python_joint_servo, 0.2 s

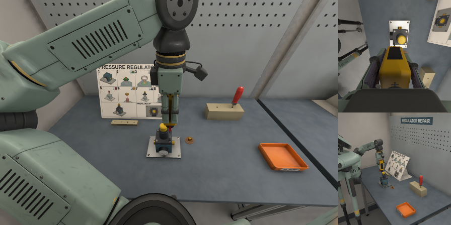R joints -49 117 47 118 44 109 22, 485 -114 245, 1 0 -100, 94 -34 1, 41. Torso joints 598. Base. Camera 234 -26 484, 70 -24 -67, -32 -95 0
arm.servo_j([-0.859, 2.043, 0.822, 2.062, 0.766, 1.897, 0.392])
arm.gripper.move(0.041)
torso.move(0.598)
base.move(0.000, 0.000, 0.000)

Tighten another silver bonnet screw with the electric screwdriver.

arm.servo_j([-0.859, 2.033, 0.835, 2.078, 0.774, 1.886, 0.391])
arm.gripper.move(0.032)
